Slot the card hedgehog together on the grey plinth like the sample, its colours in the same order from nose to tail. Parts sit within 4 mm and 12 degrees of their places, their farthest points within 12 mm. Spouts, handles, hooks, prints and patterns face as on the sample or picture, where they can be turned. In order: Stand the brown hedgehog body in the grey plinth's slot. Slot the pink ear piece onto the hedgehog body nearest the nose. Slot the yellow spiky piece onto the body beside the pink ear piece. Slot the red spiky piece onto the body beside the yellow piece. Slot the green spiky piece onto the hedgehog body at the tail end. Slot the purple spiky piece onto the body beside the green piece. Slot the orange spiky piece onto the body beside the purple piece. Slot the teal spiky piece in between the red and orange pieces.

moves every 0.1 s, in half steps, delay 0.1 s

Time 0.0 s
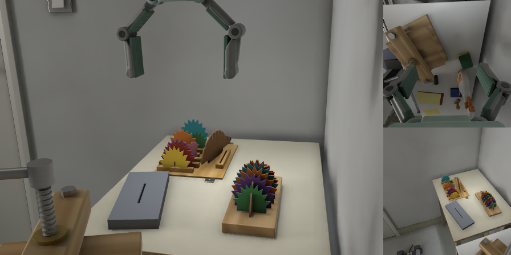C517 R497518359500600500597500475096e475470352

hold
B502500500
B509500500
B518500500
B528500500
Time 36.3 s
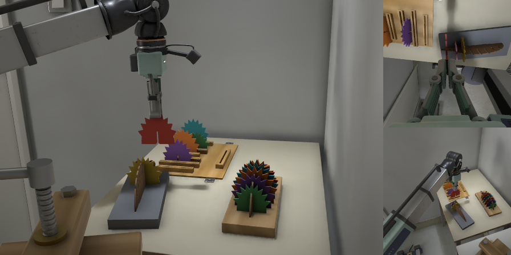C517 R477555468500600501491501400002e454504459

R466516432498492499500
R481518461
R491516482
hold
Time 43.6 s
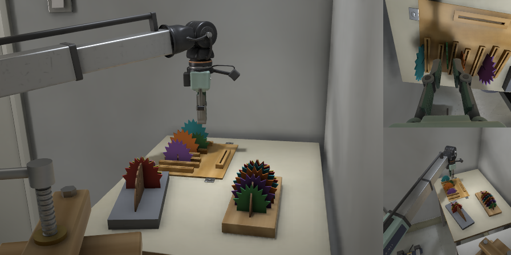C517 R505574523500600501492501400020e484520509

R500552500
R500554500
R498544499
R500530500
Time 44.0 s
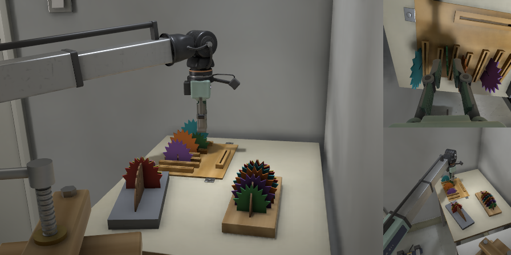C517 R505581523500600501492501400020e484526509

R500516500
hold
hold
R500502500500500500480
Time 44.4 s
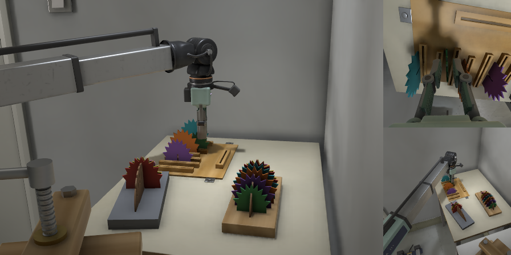C517 R505585523500600501492501400020e484529509

hold
hold
hold
hold
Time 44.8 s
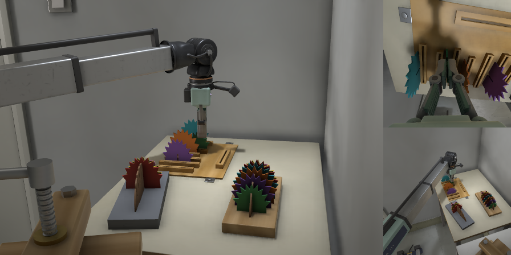C517 R505585523500600501492501400002e484529509

hold
R500494500
R500482500
R500454500
R498426499
R497398493
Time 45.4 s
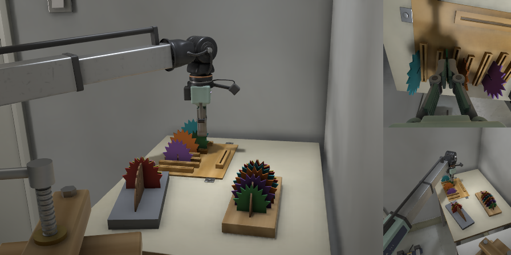C517 R505582523500600501492501400002e484527509

R492384483
R484394456
R472414426
R462446395
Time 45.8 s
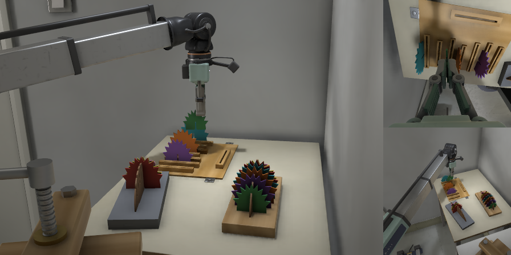C517 R504566520500600501492501400002e483513507

R455472373500498500500
R452488364
R448496359
R448500359497496501500
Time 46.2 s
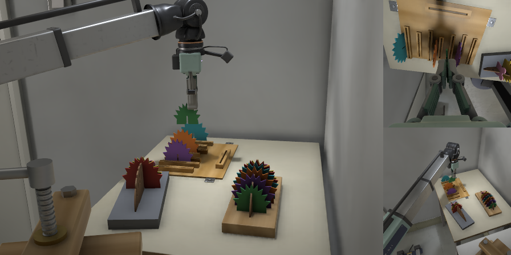C517 R498559503500600501492501400002e476507490

R449500357
R449500357
R449500357500498500500
R449500357500498500500
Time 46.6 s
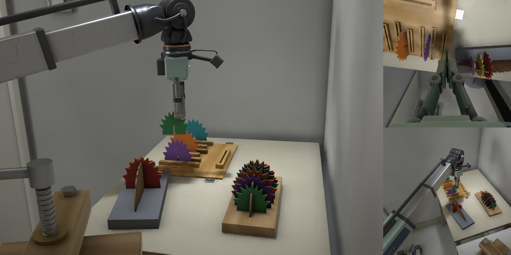C517 R490559480500600500494500400002e468507470

R448500359
R448500359500498500500
R448502359
R450508363497498501500
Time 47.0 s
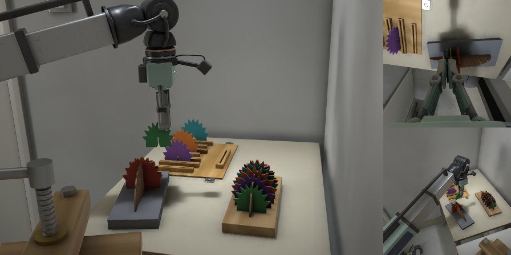C517 R482559458500600501495501400002e459508450

R455518373497498501500
R464532399
R474542427500498500500
R485540458
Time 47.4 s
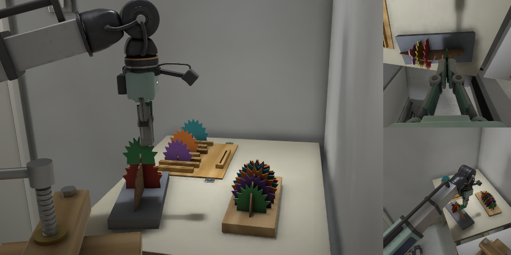C517 R475561437500600500496500400002e452510432

R492532480
R497518493
hold
hold
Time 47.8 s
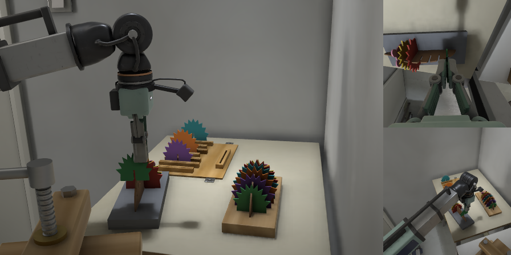C517 R473567432500600501497501400002e449515428

hold
hold
R500504500499500502500
R500508500
R501522503
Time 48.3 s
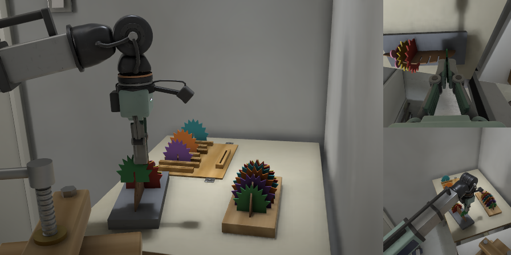C517 R474567432500600500497500400002e449515428

R501536503499500502500
R500550500
R500556500
R500556500
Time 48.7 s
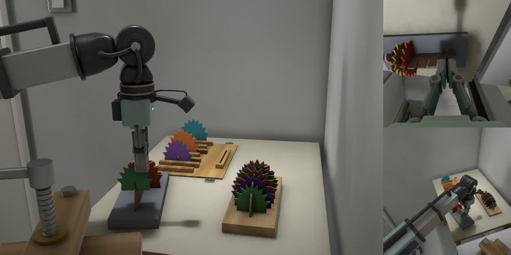C517 R474572432499600500497500400002e450519428

R500552500
R500542500
R500536500
R500530500
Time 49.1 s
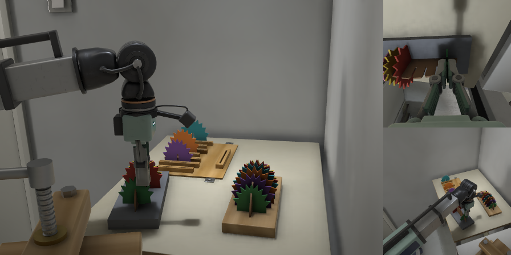C517 R474580432499600500497500400002e450525428

R500524500
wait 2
R500512500
R500506500
R500500500
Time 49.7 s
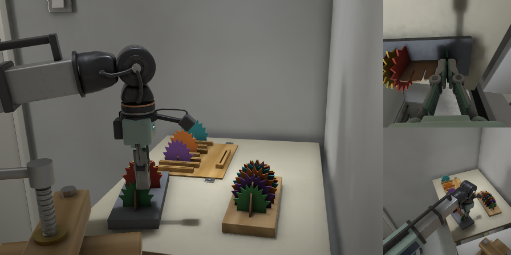C517 R474581432499600500497500400002e450527428

R500496500
R500494500
hold
hold
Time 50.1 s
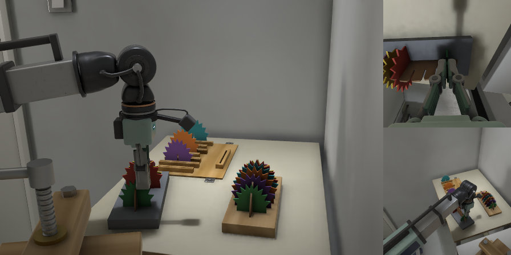C517 R474581432499600500497500400002e450526428

hold
hold
R500502500
R500504500500500500514
hold
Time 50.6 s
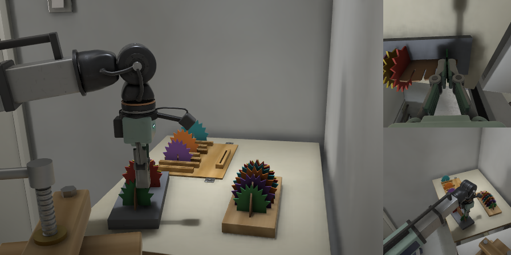C517 R474580432499600500497500400002e450526428

hold
hold
hold
hold
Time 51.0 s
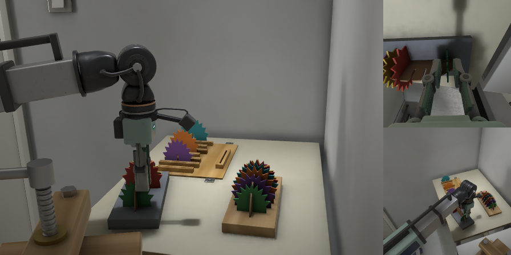C517 R474580432499600500497500400020e450526428

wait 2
R500494500
R500484500
R501464506
R504446515500502500500
R512444539500504500500
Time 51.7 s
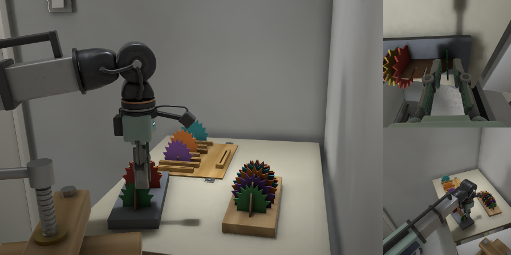C517 R474578432499600500497500400020e450524428

R520454567500508500500
R529472597500512500500
R535486620500516500500
R539494632501516498500
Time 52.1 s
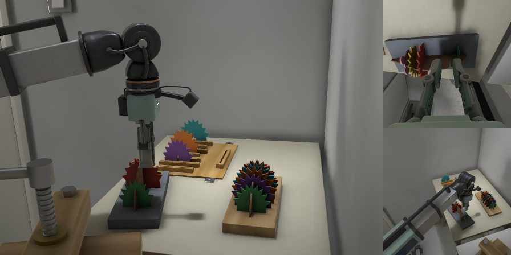C517 R476571441499600500493499400020e453518436

R540498638501518498500
R539500639501518498500
R541500640501518498500
R541500640501516498500
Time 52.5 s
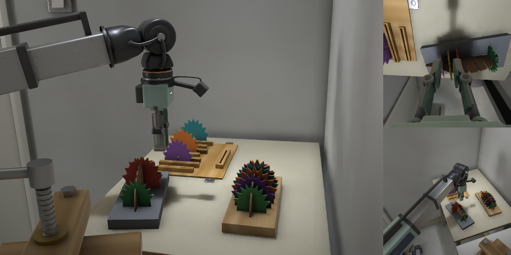C517 R482570462499600500484499401020e459517454

R542500639501516498500
R538502634500516500500
R536504623500516500500
R527512595502512501500
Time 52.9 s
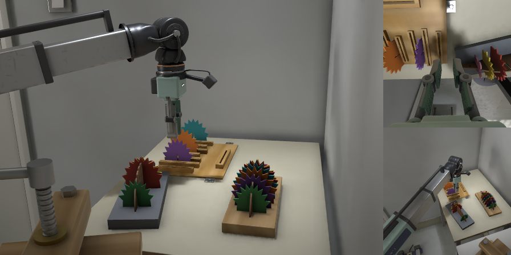C517 R488570484500600500475500403020e466517474

R519518566503508499500
R509520537
R505516518
hold
